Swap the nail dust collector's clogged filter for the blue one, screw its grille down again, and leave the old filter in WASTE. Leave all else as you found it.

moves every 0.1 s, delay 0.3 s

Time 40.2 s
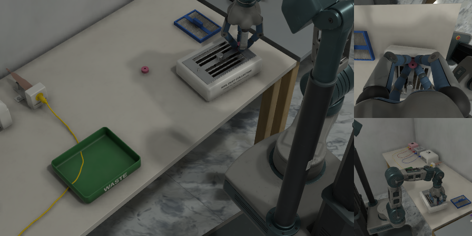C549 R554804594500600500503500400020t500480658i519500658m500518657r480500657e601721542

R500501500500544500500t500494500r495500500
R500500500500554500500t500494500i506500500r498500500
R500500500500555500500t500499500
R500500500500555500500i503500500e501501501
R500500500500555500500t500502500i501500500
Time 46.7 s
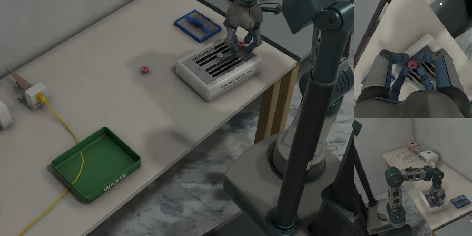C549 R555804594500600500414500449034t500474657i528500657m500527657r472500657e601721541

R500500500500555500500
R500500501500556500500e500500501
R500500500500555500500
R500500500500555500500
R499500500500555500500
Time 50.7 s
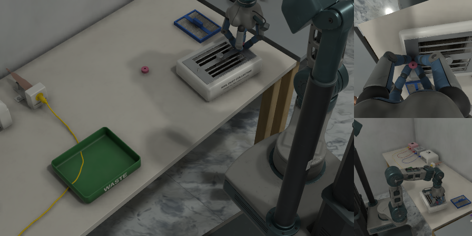C549 R554804594500600500400500504018t500481657i519500657m500518657r482500657e600721541

R501501499500445500500
R501500499500445500500
R501500499500445499500i486501493m499487494r514501493
R501500500500448499500i486501493m499487494r514501493
R501499500500468500500i486501493m499487494r514501493
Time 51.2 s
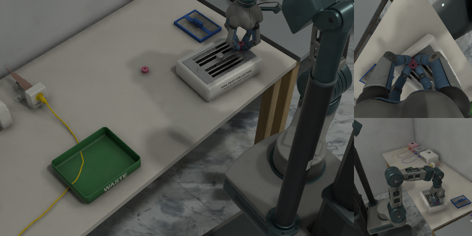C549 R554804594500600500446500416018t500481657i519500657m500518657r482500657e601721541

R501497500500489500500i486501493m499487494r514501493
Ri486501493m499487494r514501493
Ri486502493m498487494r514502493
Ri486502493m498487493r514502493
Ri486502493m498487493r514502493
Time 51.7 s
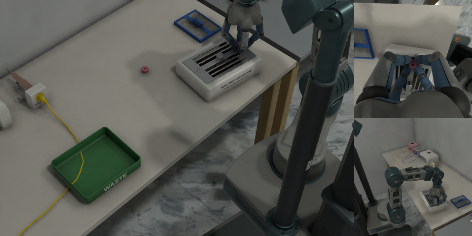C549 R554803594500600500503500400018t500481657i519500657m500518657r482500657e601721542

R500499500i486502493m498487493r514502493
R500494500i486502493m498487494r514502493
R498488500i486502493m498487494r514502493
R488488502500501500500i486502493m498487494r514502493
R476492506i486502493m498487494r514502493
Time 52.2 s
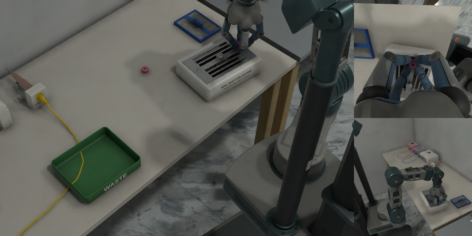C549 R554802594500600500503500400018t500481657i519500657m500518657r482500657e601721541

R464497509500501500500i486502493m498487493r514502493e477505519
R455501511500501500500i486502493m498487493r514502493
R452504511500501500500i486502493m498487493r514502493
R450507512500501500500i486502493m498487494r514502493
R452510512500502501500i486502493m498487494r514502493
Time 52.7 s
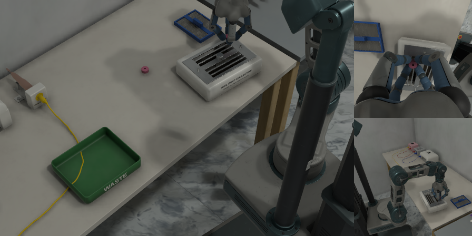C549 R540799598500600500501500400018t500481657i519500657m500518657r482500657e591723548

R452513511i486502493m498487494r514502493
R455517510501501500500i486502493m498487494r514502493
R459520509501501500500i486502493m498487493r514502492
R468522508501502501500i486502493m498487493r514502492
R476524507i486502493m498487493r514502493
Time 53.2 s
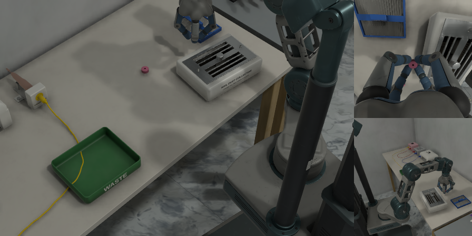C549 R514805603501600499499499400018t500481657i519500657m500518657r482500657e569729559

R485523504500501501500i486502493m498487494r514502493
R492521502500501500500i486502493m498487494r514502493
R497515501i486502493m498487494r514502493
R499510500t500506497i489502495m498490495r511502495
R500506500t500502499i496501498m499497498r504501498
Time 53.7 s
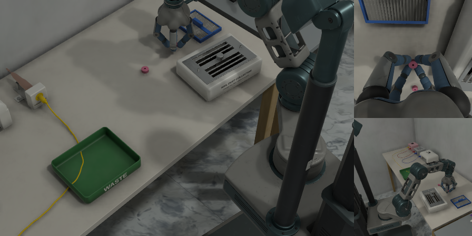C549 R502817606501600499496499400018t500481657i519500657m500518657r482500657e558736564

Rt500499500i501500500m500501500r499500500
Rt500497500i503500500m500503500r497500500
Rt500495500i505500500m500505500r495500500
Rt500490500i510500500m500510500r489500500
Rt500489501i511500501m500511501r488500501
Rt500490501i511500501m500511501r489500501
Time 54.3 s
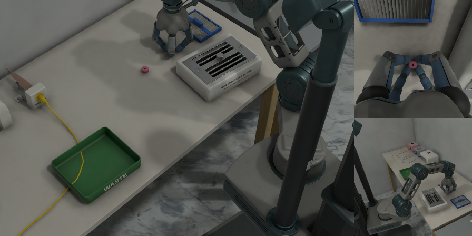C549 R501820606500600500496500400023t500479657i521500657m500520657r480500657e557736565

Ri508500501m500508501r492500501
R501496500500501500500t500497500i502500500m500502500r497500500
R501487500t500505499i492500498m500492498r508500498
R504476497t500511497i484500495m500484495r516500495
R510470492500501500500t500512496i483500494m500483494r517500494
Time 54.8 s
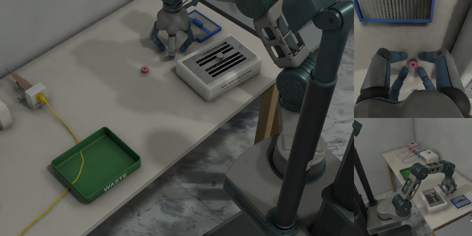C549 R501820606500600500496500400047t500467657i533500657m500533657r468500657e557736565

R519468486t500499501i501500501m500501501r499500501
R528469480500502500500i509500504m500509504r491500504
R535473476
R537478474499502500500
R538482473
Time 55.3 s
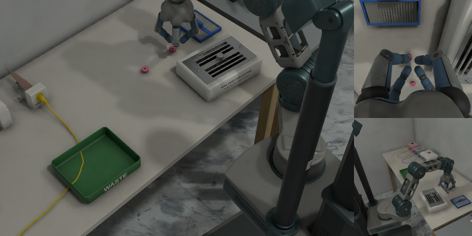C549 R507806602500600500494500400027t500475655i521500654m500521654r479500654e567729558

R539486472499502499500
R537490474m500501500
R532494478499502499500
R524499483
R516504488499502500500
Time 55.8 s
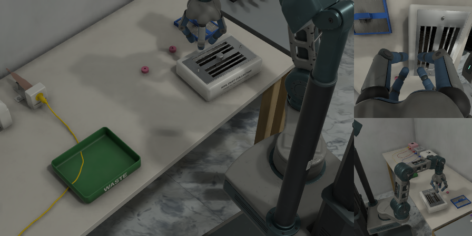C549 R528796588500600501490501400039t500471657i529500657m500529657r471500657e589722545

R509505493
hold
R500500500500500499500
hold
hold
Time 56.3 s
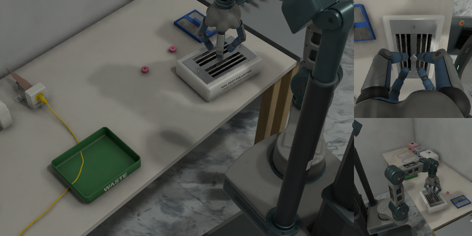C549 R538796581499600500487500401039t500471657i529500658m500529657r471500657e597721540

hold
R500511500t500504500i495500500m500495500r505500500
R500521500
R499520500t500504500i495500500m500495500r505500500
R500514499t500504500i495500500m500495500r505500500
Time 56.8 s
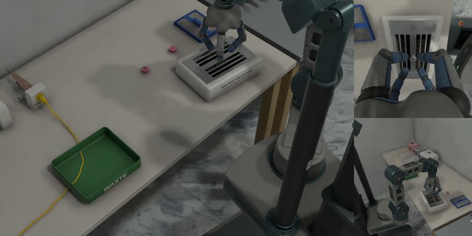C549 R537796581500600500487500401039t500471657i529500658m500529657r471500657e596721541

R500508499t500504500i495500500m500495500r505500500
Rt500504500i495500500m500495500r505500500
Rt500504500i495500500m500495500r505500500
R500501501t500504500i495500500m500495500r505500500
Rt500504500i499500500m500495500r501500500
